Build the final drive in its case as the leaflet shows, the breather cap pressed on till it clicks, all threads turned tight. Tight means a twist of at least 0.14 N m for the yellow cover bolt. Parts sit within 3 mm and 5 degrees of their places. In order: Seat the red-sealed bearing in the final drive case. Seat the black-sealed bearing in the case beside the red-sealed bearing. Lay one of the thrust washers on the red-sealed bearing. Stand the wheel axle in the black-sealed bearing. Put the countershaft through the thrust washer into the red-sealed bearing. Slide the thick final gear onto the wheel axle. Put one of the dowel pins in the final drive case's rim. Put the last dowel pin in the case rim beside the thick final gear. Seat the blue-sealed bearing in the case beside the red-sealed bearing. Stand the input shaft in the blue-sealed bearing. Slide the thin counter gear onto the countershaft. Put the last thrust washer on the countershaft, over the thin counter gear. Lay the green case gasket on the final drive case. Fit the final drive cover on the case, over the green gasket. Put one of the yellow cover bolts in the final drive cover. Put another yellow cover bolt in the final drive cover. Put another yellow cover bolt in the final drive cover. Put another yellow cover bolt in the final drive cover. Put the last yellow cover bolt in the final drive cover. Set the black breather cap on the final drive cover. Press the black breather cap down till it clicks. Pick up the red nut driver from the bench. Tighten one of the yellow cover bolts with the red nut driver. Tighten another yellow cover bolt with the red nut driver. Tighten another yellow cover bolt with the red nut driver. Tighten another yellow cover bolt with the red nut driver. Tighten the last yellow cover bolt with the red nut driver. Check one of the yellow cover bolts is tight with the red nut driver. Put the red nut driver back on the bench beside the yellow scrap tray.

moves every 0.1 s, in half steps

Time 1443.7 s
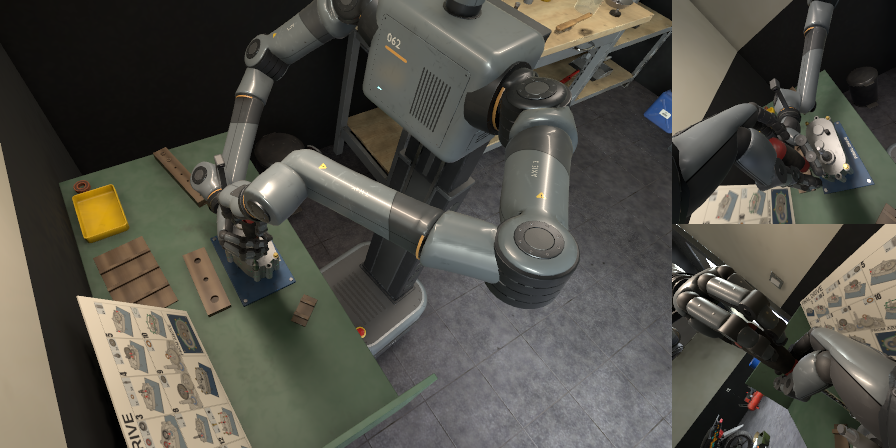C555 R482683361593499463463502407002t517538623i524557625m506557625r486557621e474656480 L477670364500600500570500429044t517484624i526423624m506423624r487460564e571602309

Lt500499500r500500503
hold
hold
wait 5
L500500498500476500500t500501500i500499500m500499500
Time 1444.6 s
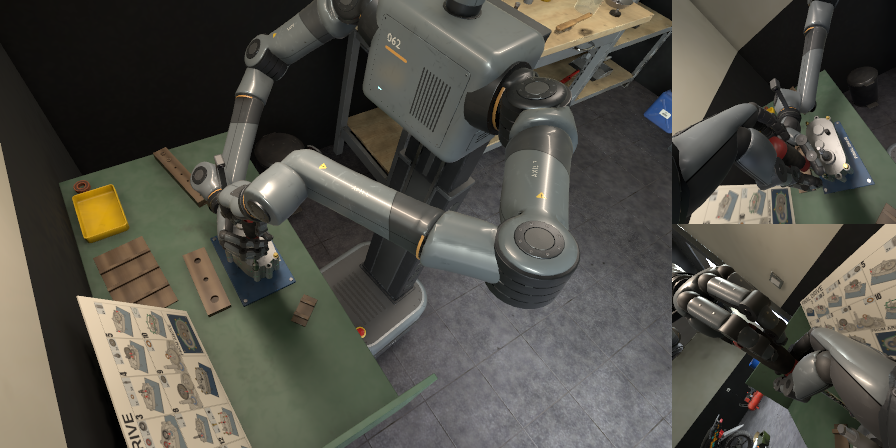C555 R482683361593499463463502407003t517537623i524557625m506557625r486557621e474656479 L477670364500600500570500429042t517483624i526424624m506424625r487460567e571602309

L500500500500448500500
Re500500500 L502500502500430500500e521532494
L502500504500422500500
L500500502500424502500
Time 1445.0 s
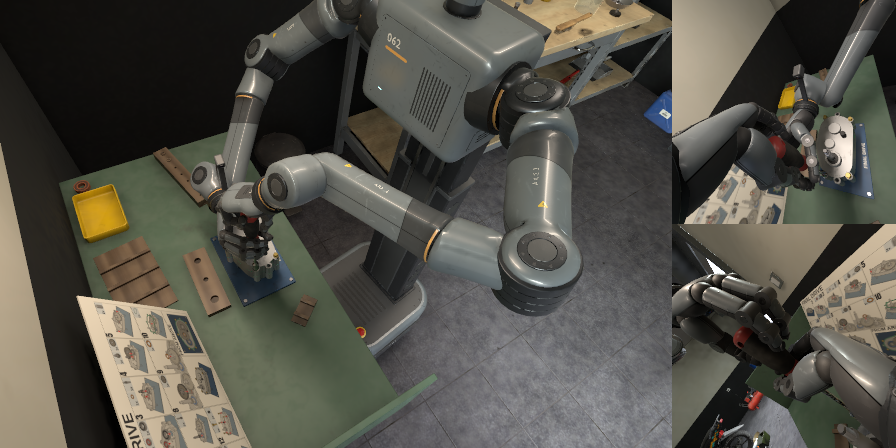C555 R482683361593499463463502407003t517537623i524557625m506557625r486557621e474656479 L477670364502600500595499469044t517483624i526423624m506423625r487460567e574607308

L498500502500434502500
L498500502500460502500
hold
L502500500500498500500
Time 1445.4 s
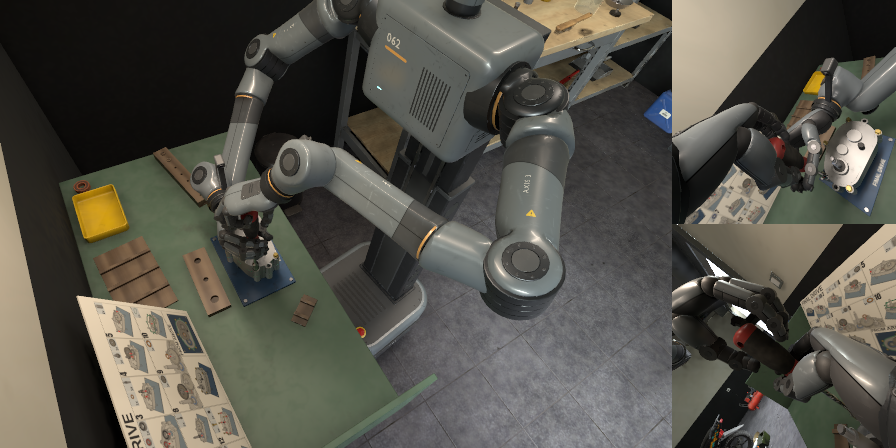C555 R482683361593499463463502407003t517537623i524557625m506557625r486557621e474656479 L476670364500600500600500501044t517483624i526423624m506423625r487460567e573612309

hold
hold
L500500500498516500500t500499500i500501500m500501500
L500500500498530500500
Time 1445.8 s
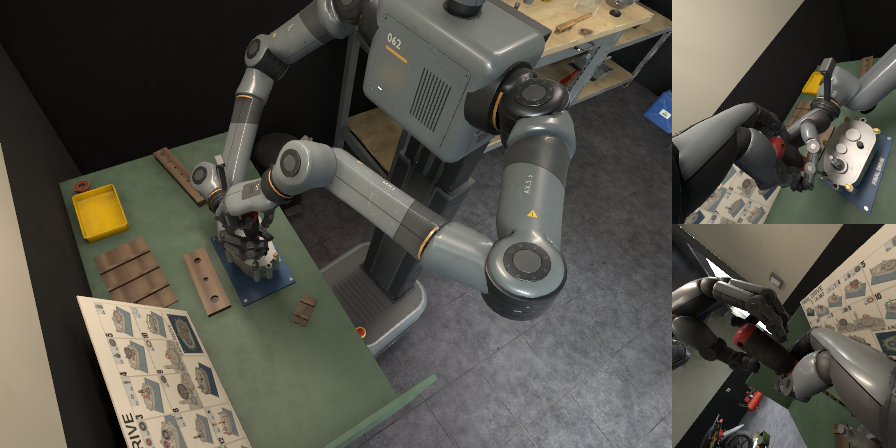C555 R482683361593499463463502407003t517537623i524557625m506557625r486557621e474656479 L477670364500600500600500496044t517483624i526423624m506423625r487460567e573612309

L500500500500522500500
hold
hold
hold
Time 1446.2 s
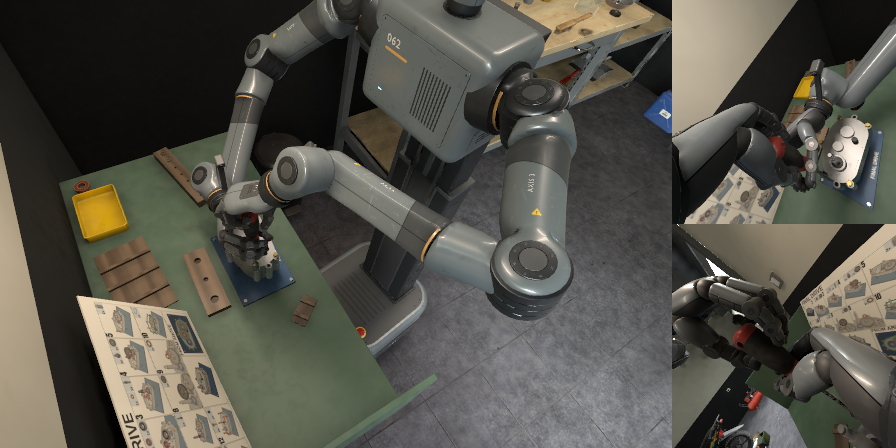C555 R482683361593499463463502407003t517537623i524557625m506557625r486557621e474656479 L477670364500600500599500487042t517483624i526424624m506424625r487460567e574611308

L500500500500504500500t500497500i500502500m500503500
L500500500500510500500t500491500i499507500m500509500
L500500500500530500500t500488500i499511500m500512500
L500498500500552500500t500488500i499511500m500512500
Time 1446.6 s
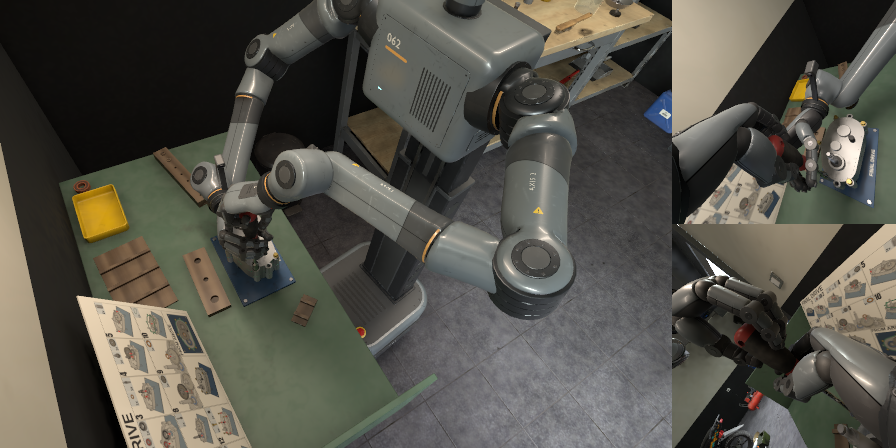C555 R482683361593499463463502407003t517537623i524557625m506557625r486557621e474656479 L477670364500600500597500476029t517476624i526430624m506431625r487460567e575609308

L500498500500562500500t500498500m500501500
L500500500500564500500t500494498i500500499m500501498r500500499
L500500500500566498500t499487496i500502498m500503497r500500497
L500498500500562500500t499483495i500503498m500507497
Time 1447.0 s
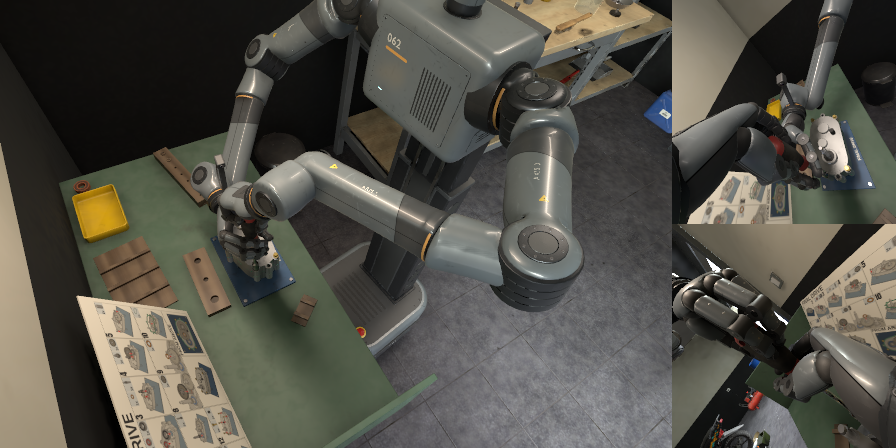C555 R482683361593499463463502407003t517537623i524557625m506557625r486557621e474656479 L477670364501600500575499434026t519474624i525432624m506432625r487460566e572603309

L500498502502538500500t499486496i500505499r500500497
Lt497486496i500507499m500510497r500500497
Lr500500497
Lr500500497
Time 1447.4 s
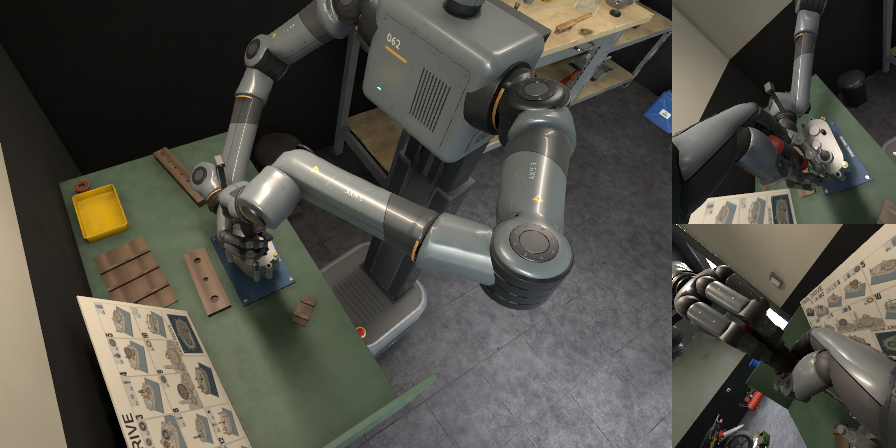C555 R482683361593499463463502407003t517537623i524557625m506557625r486557621e474656479 L477670364500600501563500423024t520473623i525433624m506432625r487460562e570604309

hold
Lt495486496m500509497r500500497
L500496500
L500496500
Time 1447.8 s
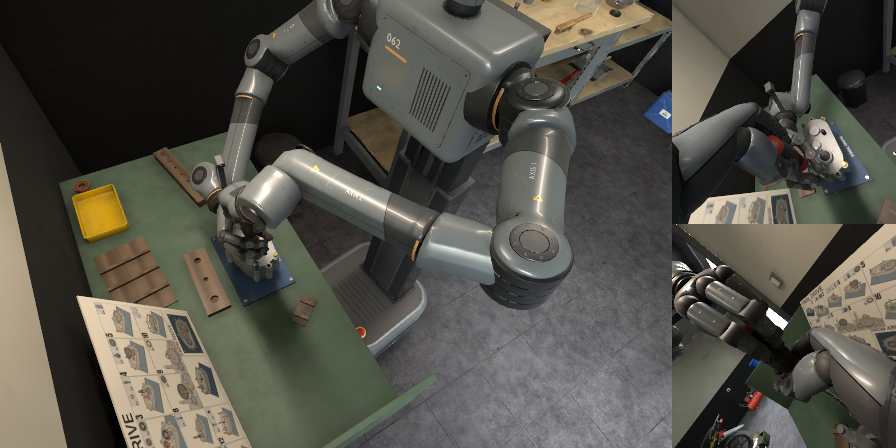C555 R482683361593499463463502407003t517537623i524557625m506557625r486557621e474656479 L477670364501600501563500423024t520473623i525433624m506432625r487460558e570604309

Lt494487496r500499499
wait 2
L500496502t497493498i500503499m500505498
Lt501500500i500499500m500500501r500501500
Lt500501500m500499500
Lt500501500i500498500m500498500
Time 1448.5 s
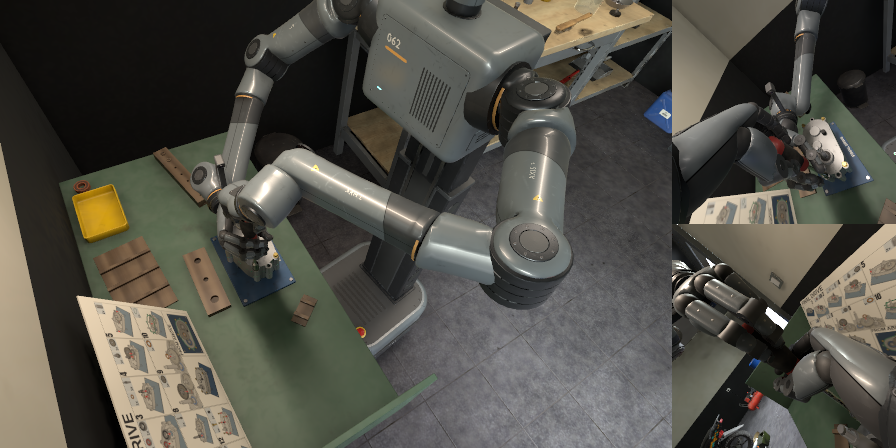C555 R482683361593499463463502407003t517537623i524557625m506557625r486557621e474656479 L476670364500600500563500422027t521475624i525432624m506431625r487460558e570604309

L502498500500502500500t499501500i500497500m500498499
Lt499502500i500497500m500497500
Lt498507500i501493501m500493500r500500504
Lt497507500m500494500r500501505
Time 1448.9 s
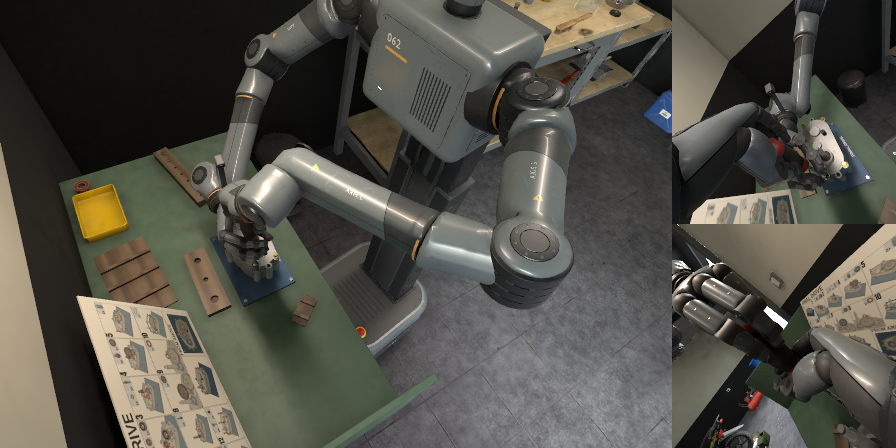C555 R482683361593499463463502407003t517537623i524557625m506557625r486557621e474656479 L477669364500600500563500422036t519479624i526427625m506426625r487460559e570604309

Li500496500r500501506
Lt498502500m500499500r500500505
Lr500499504
hold
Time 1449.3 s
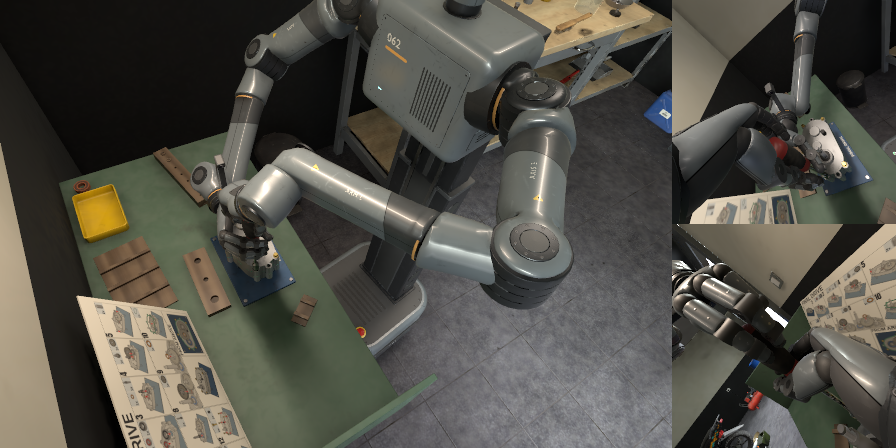C555 R482683361593499463463502407003t517537623i524557625m506557625r486557621e474656479 L477669364500600500563500422042t517483624i526424624m506423625r487460566e570604309

hold
Lr500500501
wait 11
L500502498498472500500
L500502498498442500500
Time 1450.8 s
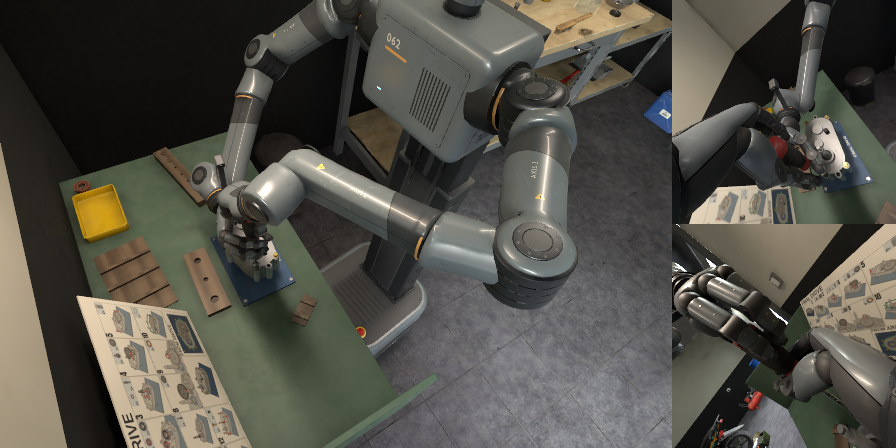C555 R482683361593499463463502407003t517537623i524557625m506557625r486557621e474656479 L476670364501600500573499432042t517483624i526424624m506424625r487460567e571603309

L502500502500432500500
L502498504502436502500
L502500502500460502500
L500502500500486502500
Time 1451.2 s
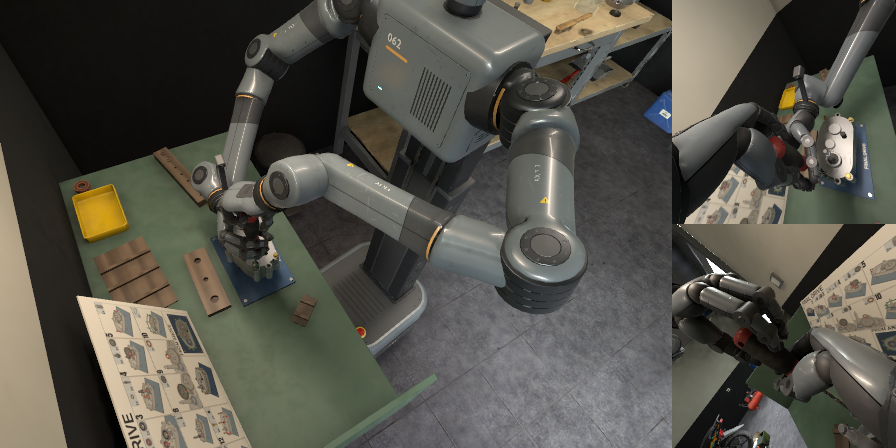C555 R483683361593499463463502407003t517537623i524557625m506557625r486557621e474656479 L477670364501600500593500463042t517483624i526424624m506424625r487460567e574604308

hold
hold
hold
Lt500497500i500502500m500504500
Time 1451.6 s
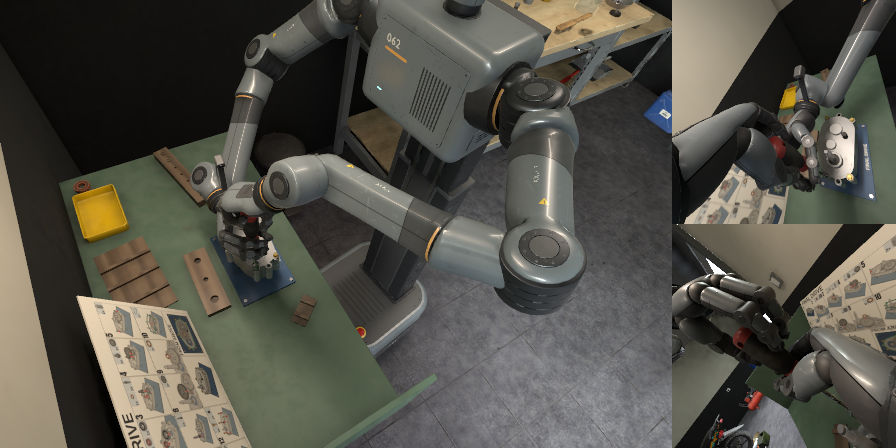C555 R482683361593499463463502407003t517537623i524557625m506557625r486557621e474656479 L477670364500600500593500463042t517483624i526424624m506424625r487460567e574604308

Lt500491500i499508500m500509500
Lt500488500i499511500m500513500
Lt500488500i499511500m500513500
Lt500497500i500505500m500501499
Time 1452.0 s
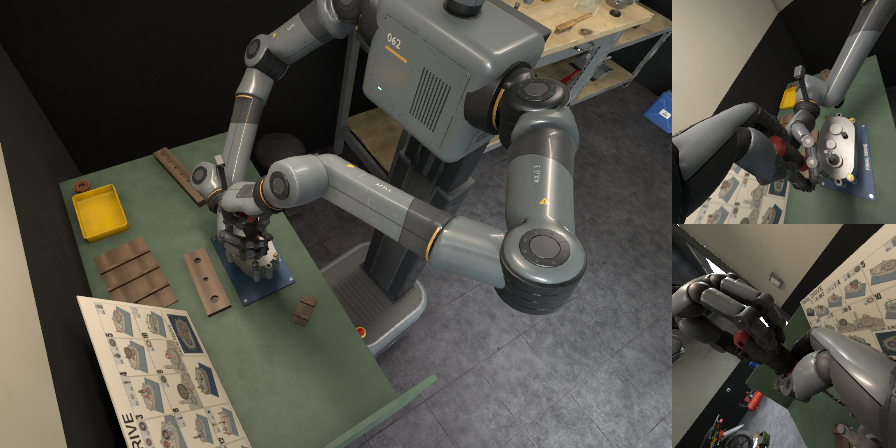C555 R482683361593499463463502407003t517537623i524557625m506557625r486557621e474656479 L477670364500600500593500463027t517477625i525433625m506433626r487460567e574604308

L500500500t501494498i500500499m500502498r500500499
Lt501487496i500502499m500504497r500500497
Lt501486496i500504498m500506497
Lt501490498i500504499m500506498r500500497
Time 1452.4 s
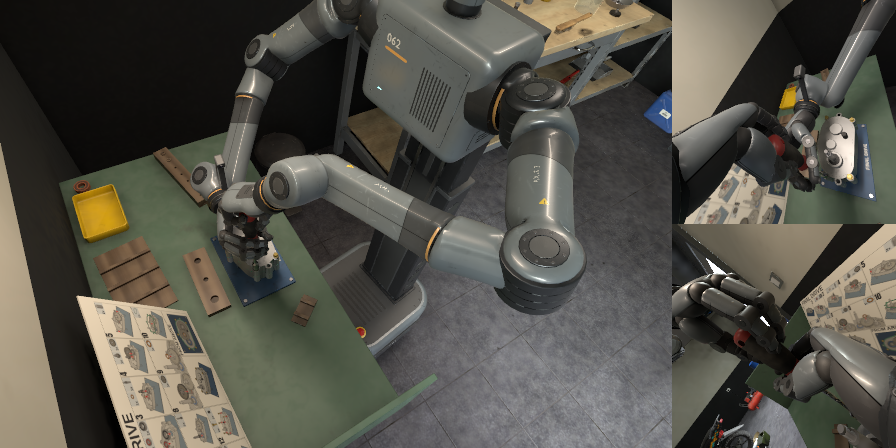C555 R482683361593499463463502407003t517537623i524557625m506557625r486557621e474656479 L477670364500600500593500463026t517474623i525432625m506432625r487460564e574604308

R500494500 L500494500i500505499r500500497
R500490500 L500488500r500500497
R500484500 L502484500m500506498r500500497
R500482500 L502482502t501489498r500500497
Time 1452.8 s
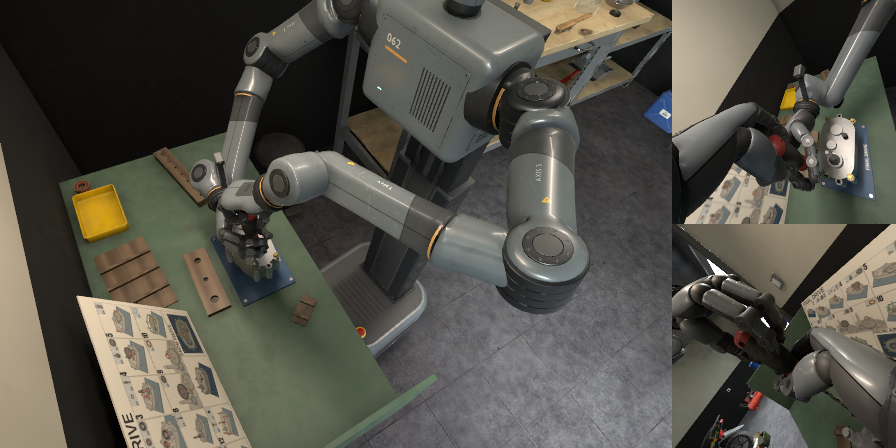C555 R482681361593499463463502407003t517537623i524557625m506557625r486557621e473655480 L477668364500600500593500463026t517475624i525432625m506432625r487460561e575603308

R500484500 L500480502t501489497
R500486500 L500484502t501487497i500506499m500507498r500499497
R500492500 L500492500t501486496i500506498m500508497
hold
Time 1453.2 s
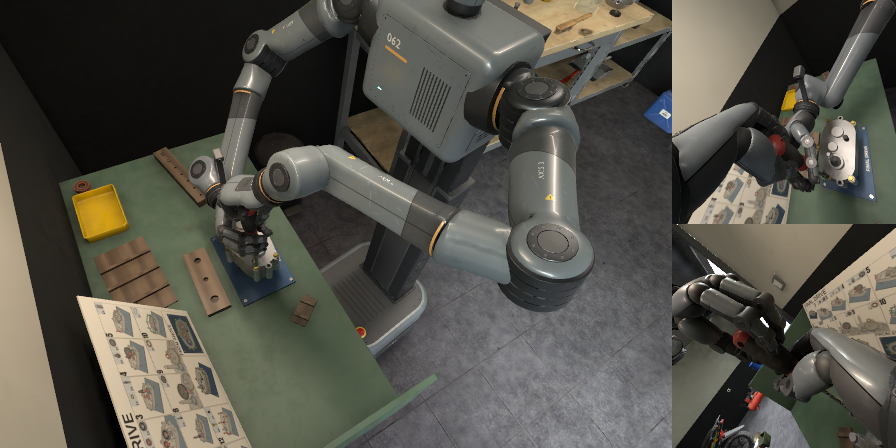C555 R482679361593499463463502407003t517537623i524557625m506557625r486557621e473654481 L477665364500600500593500463026t517474623i525432624m506432625r487459557e575602308

L500498500r500499499
Lr500498499
R502500502 L502498500500498500500
R506500504 L506500502500490500500
R512498505 L512500507500482500500
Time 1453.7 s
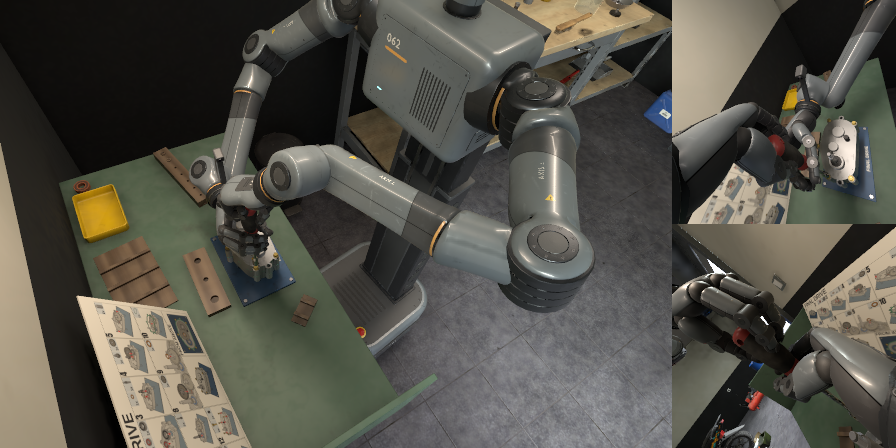C555 R483679361593499463463502407003t517537623i524557625m506557625r486557621e473654481 L477665364500600500594500466026t517474623i525432624m506432625r486457556e575602308

R516498507 L515500509500476500500
R519500511 L519498511500470500500
R523500514 L521498514500464500500e500512500
R523500516 L523500516500462500500e496514502
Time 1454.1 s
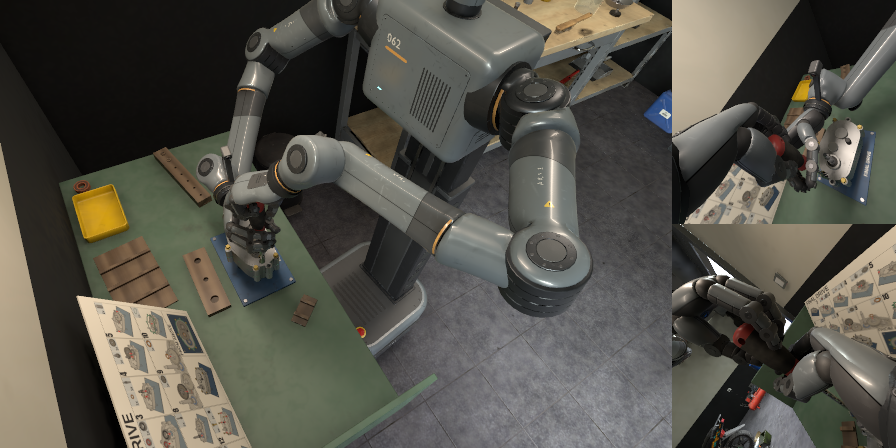C555 R487679364593499463463502407003t517537623i524557625m506557625r486557621e474654485 L481665367500600500599500488026t517474623i525432624m506432625r486457556e576605307

R523500518 L523500518500460500500e490516503
R521502520 L521502520500460500500e479514506
R519502517 L519504519500462500500e475516508
R517502515 L517502517500464500500
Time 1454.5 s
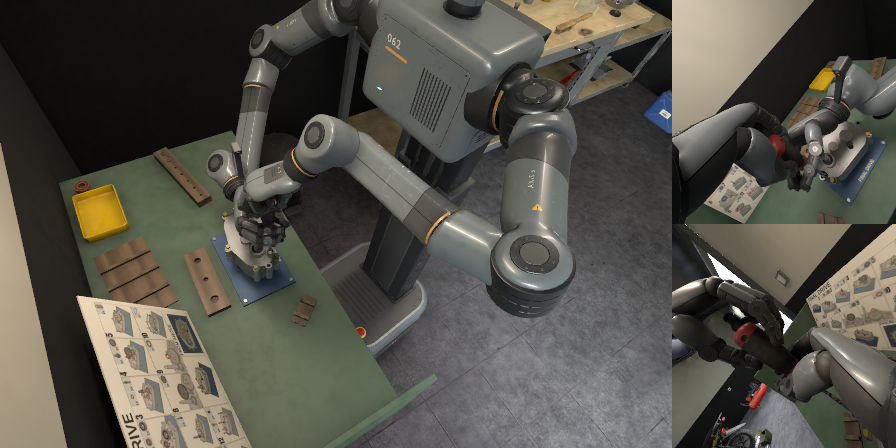C555 R491679367593499463463502407003t517537623i524557625m506557625r486557621e476654489 L485665370500600501598500518026t517474623i525432624m506432625r486457556e573609308

R513502513 L513502515500468500500
R511502511 L509502511498476500500
R506502506 L506502506498488498500
hold
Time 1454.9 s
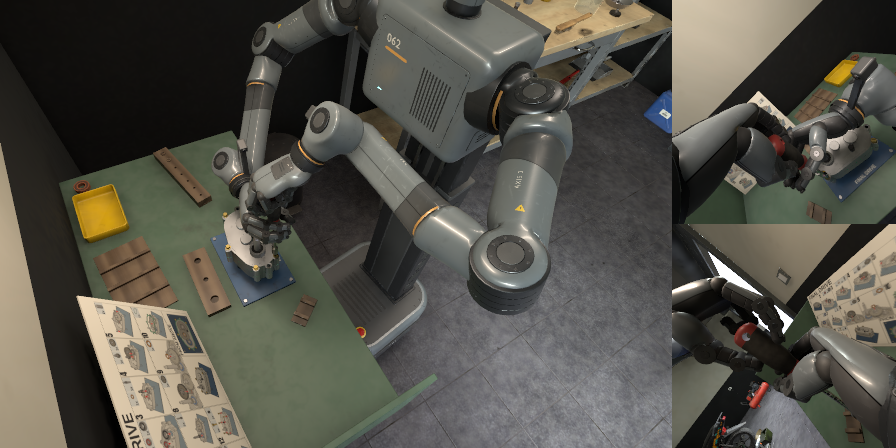C555 R493679370593499463463501407003t517537623i524557625m506557625r486557621e477654491 L488666373500600500594500535026t517474623i525432624m506432625r486457556e568611310

hold
hold
R500502498 L500500500
R500504498 L500504500
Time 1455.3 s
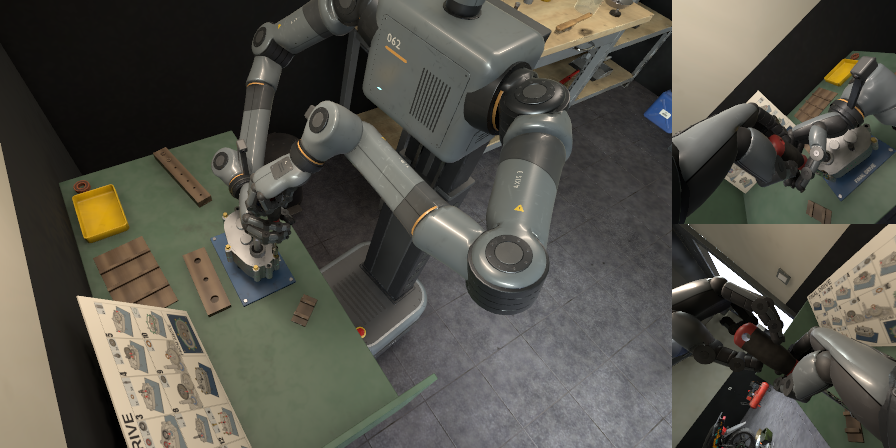C555 R493680370593499463463502407003t517537623i524557625m506557625r486557621e477654491 L487666373501600500594500535026t517474623i525432624m506432625r486457556e568611310

R500504500t500499501 L500506500500504500500
R500504500 L500504500500508500500
R502504500 L502504498500514500500
R502504500 L502504498502520500500
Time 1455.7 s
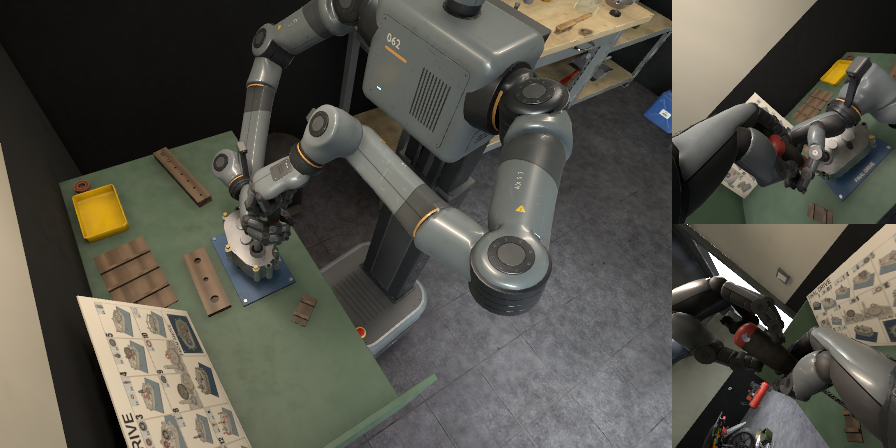C555 R493681370593498463463502407005t517536624i524557625m506557625r486557621e477655491 L487667373501600500596500530026t517474623i525432624m506432625r486457556e570612310

L502502500502526500500
R500502500 L500500500500528500500
L500500500500528500500
L500500500500526500500
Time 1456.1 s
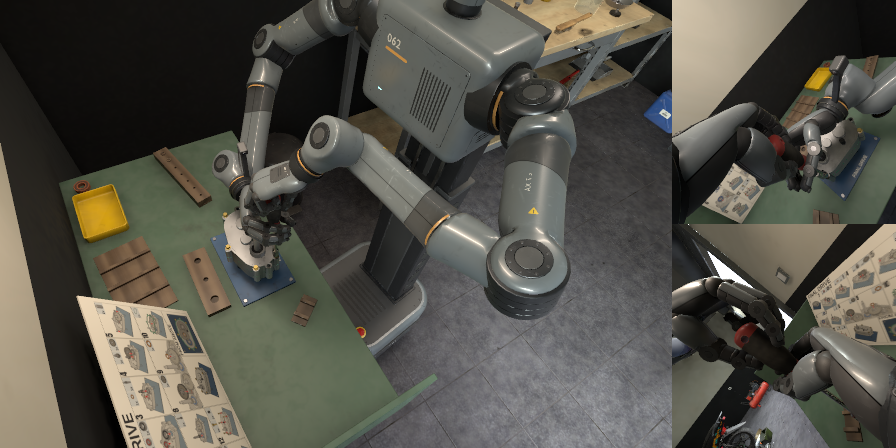C555 R493681370593499463463502407005t517536624i524557625m506557625r486557621e477655491 L488668373501600500600499510026t517474623i525432624m506432625r486457556e574610308

L500498500500526500500e514484495
Rt500501499 L502498500500528500500
R500502500 L502500500500528500500
L500500500502526500500
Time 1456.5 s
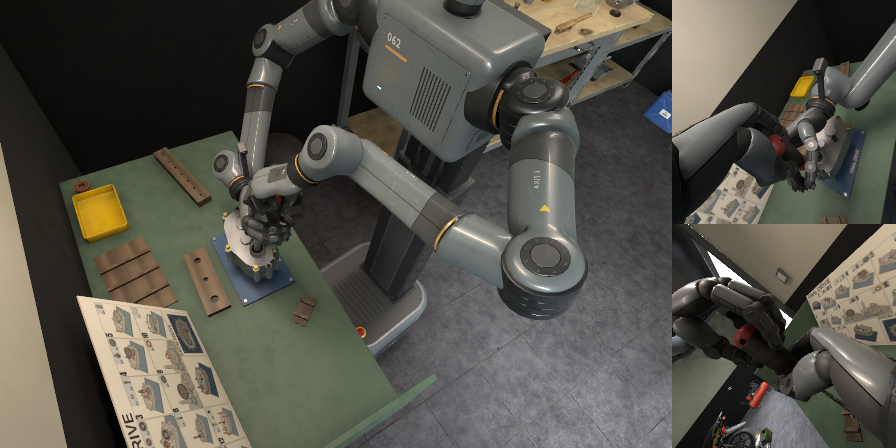C555 R493681370593499463463502407004t517536624i524557625m506557625r486557621e478655490 L488668373501600500599499489026t517474623i525432624m506432625r486457556e577607307

L500500500502526500500
R500500500 L500500498500526500500
L500500500500516500500
hold
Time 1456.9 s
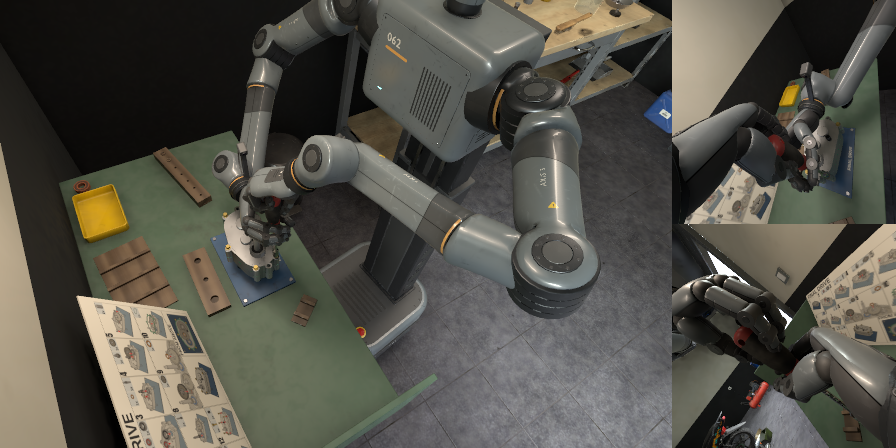C555 R493681370593499463463502407004t517537623i524557625m506557625r486557621e478655490 L488668373500600500596500472026t517474623i525432624m506432625r486457556e579605307

hold
R502500502 L502500500500512500500
R502502502 L502502500500524500500
L500502500500528500500t500487497e498474502
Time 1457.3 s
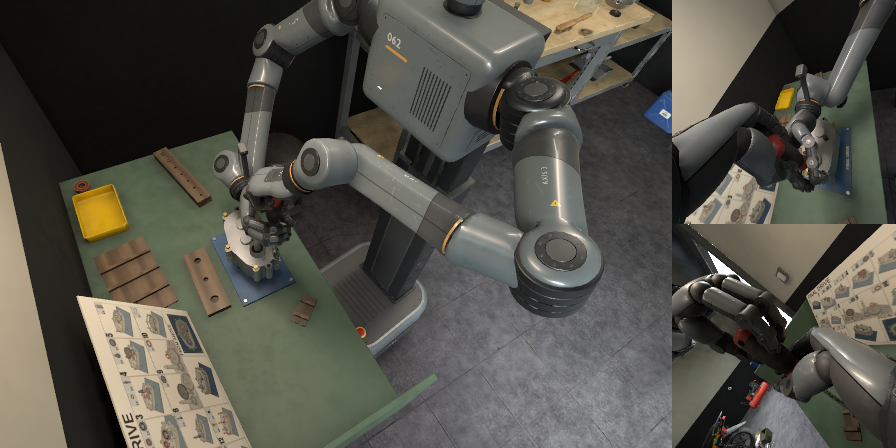C555 R494682370593499463463502407004t517537623i524557625m506557625r486557621e478655491 L488668373500600500593500463026t517474623i525432624m506432625r486457556e579604307

R500502500 L500502500500530500500
R500502502 L500502500500532500500
L500502500500532500500
L500504500500532498500
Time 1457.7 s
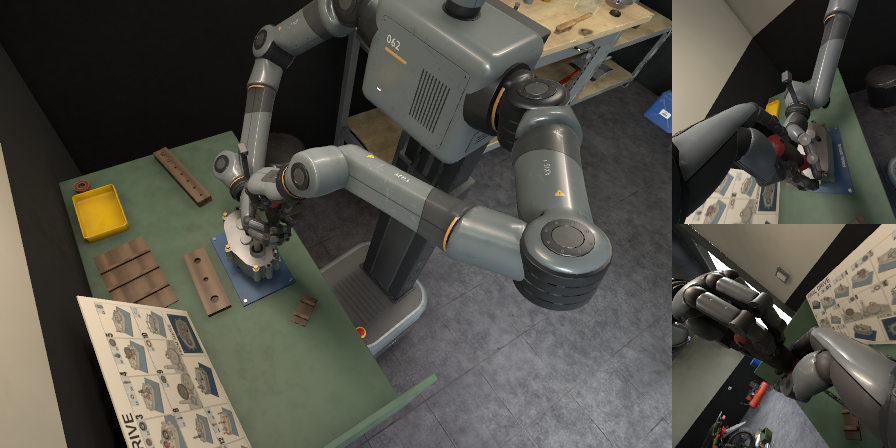C555 R494682370593499463463502407004t517537623i524557625m506557625r486557621e478656491 L488669373500600500582500443026t517474623i525432624m506432625r486457556e578598307

L500502500500530498500
L500500500500518500500
hold
L502500498500502500500
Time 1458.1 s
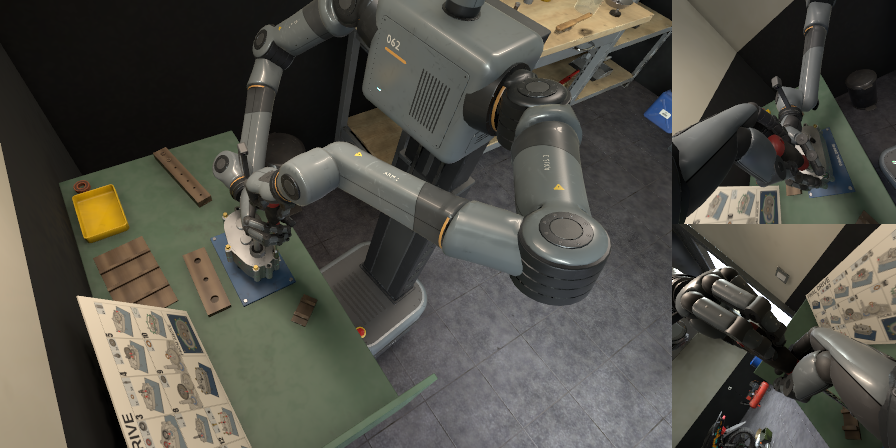C555 R493682370593499463463502407004t517537623i524557625m506557625r486557621e478656491 L488669373500600500573500432026t517474623i525432624m506432625r486457556e576597308

hold
L500500500
L498500500500504500500
L498500498500530500500
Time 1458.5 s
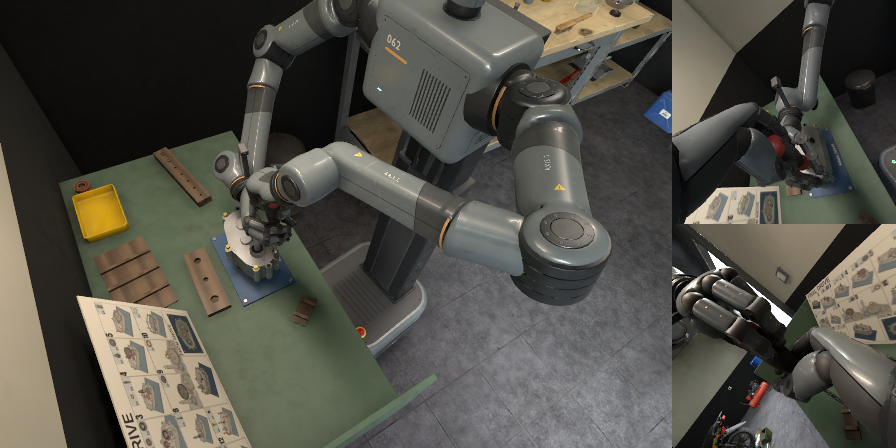C555 R494682370593499463463502407004t517537623i524557625m506557625r486557621e478656491 L488669373500600500572500430026t517475623i525432624m506432625r486457556e576597308

L500498498498558500500e473516506
L500498502500564500500t500491498i500504499m500505498
L500498502502540500500t500497500i500501500m500501500
L500498502500504498500t500501500i500499500m500499500
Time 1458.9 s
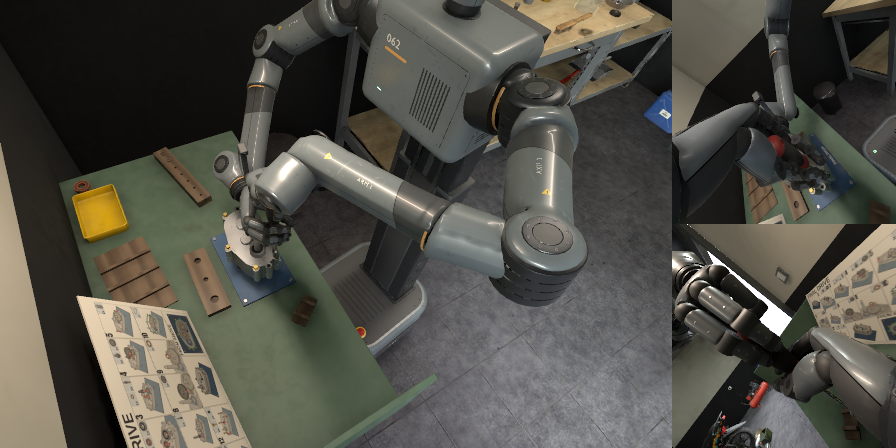C555 R493682370593498463463502407004t517537623i524557625m506557625r486557621e478655491 L488669372500600500541500409027t517475623i525432624m506432625r486457556e571600309

L500498500498464498500t500501500i500499500m500499500
L502498500498436500500t500502500i500498500m500498500e531482492
L504500502500426502500t500502500i500497500m500498500e541512487
Re500498500 L502500504502424502500t500506500i501493500m500493500r500501502e537560489
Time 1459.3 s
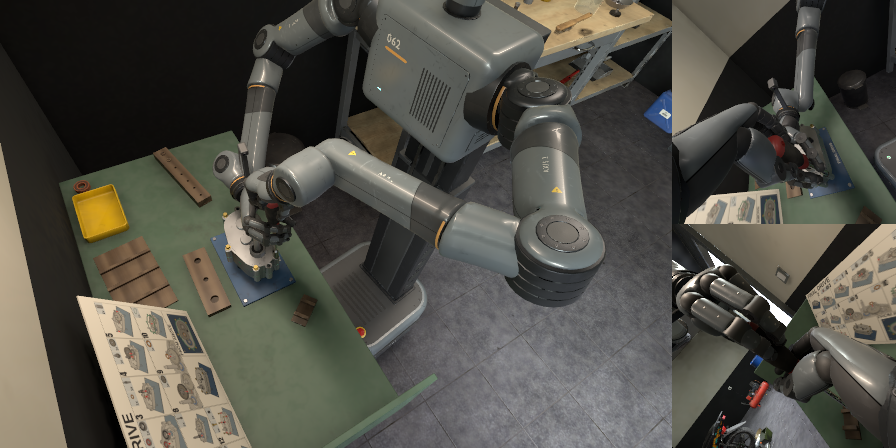C555 R494682370593499463463502407004t517537623i524557625m506557625r486557621e478655491 L488669372501600499573499432031t516477624i526430624m506430625r486457556e576599307

L500500504502422502500t501497500i500501501m500503500r500503511e530602496
L500502500500408502500t501490500i499508501m500510500e515622509
L500500500500392502500t500487500i499511500m500513500
L498498502500388502500t500497499i500504499m500501499r500500502
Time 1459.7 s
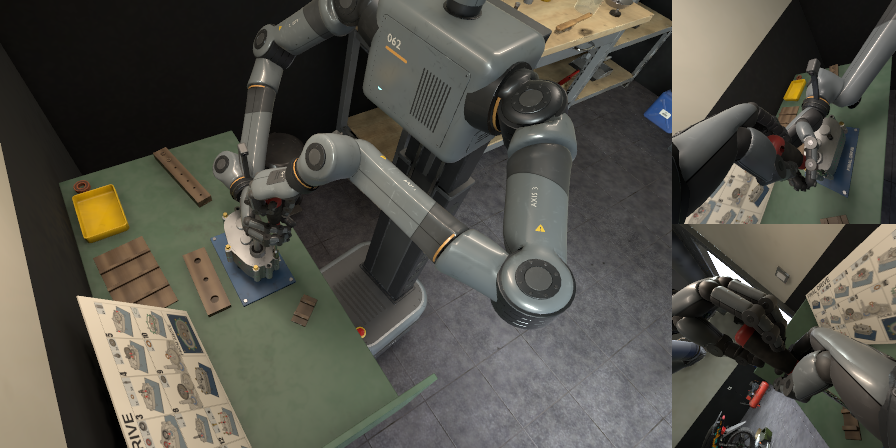C555 R494682370593499463463502407004t517537623i524557625m506557625r486557621e478655491 L488669373501600501600499493026t516476624i525431626m506434626r487460567e579621309

L498498502498398502500t501493498m500501498r500500499
L498498502498438502500t502488496i500503498m500503497r500500497
L498498500498482502500t502486496i500506498m500505497
L500498498498532500500t502488497m500506498r500500497
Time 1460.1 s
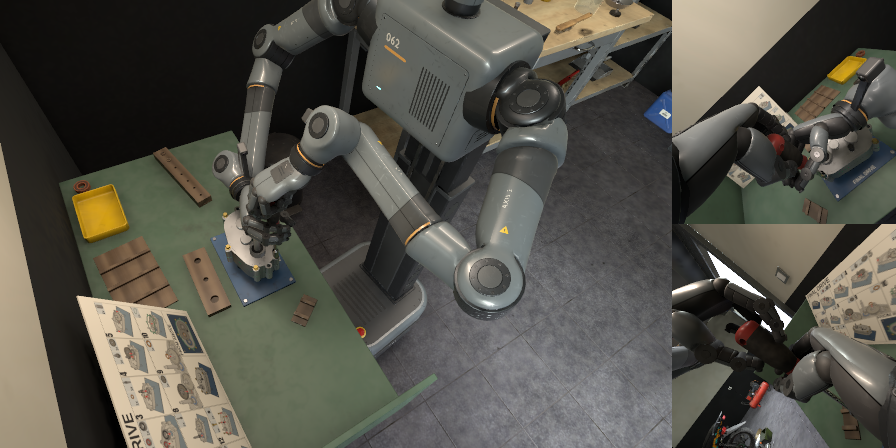C555 R493682370593498463463502407004t517537623i524557625m506557625r486557621e478655491 L487669373500600501592500539026t517473623i526430625m506432624r487460564e570628313

L504498498500572500500t501488498i499508499m500507498r500500497
L504498498500596500500r500500497e556448470
L502498500500606500500t501488497r500500497
L498498500502604500500
